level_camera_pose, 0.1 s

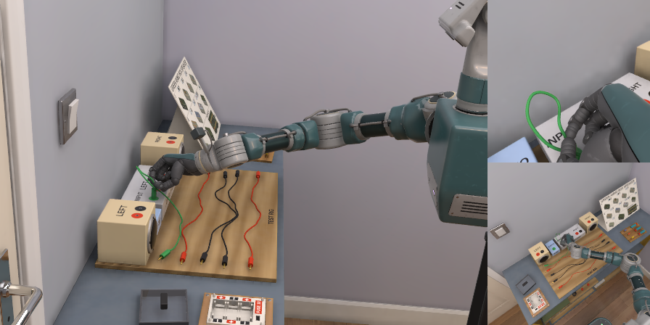R -186 684 1456, -63 68 -37, -57 -10 81, 0, tips 18 39 105, 20 51 107, 7 44 64, -10 41 57, -22 41 51. Base. Camera 776, 2 38 92, 100 -6 0
R454671614437568463443490581000t500500500i500500500m500500500r500500500l500500500 B500500500

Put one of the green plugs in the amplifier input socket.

R453670614437569463443491581000t500497499i499506499m500500506r500499506l501498506
